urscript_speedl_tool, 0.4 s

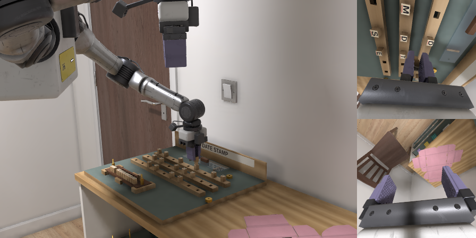R -12 112 875, 0 100 0, -5 0 100, 94. L 35 571 1588, 1 100 0, 80 -1 60, 13. Base. Camera 1513, -1 26 97, 100 4 0

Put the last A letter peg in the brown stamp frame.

speedl(in_tool([0.000, 0.000, 0.000, 0.00, 0.00, 0.00]), a=5) # right
rq_move(0) # right
speedl(in_tool([0.115, -0.194, -0.003, 0.00, 0.00, 0.00]), a=5) # left
rq_move(255) # left
set_base([0.000, 0.000, 0.000])
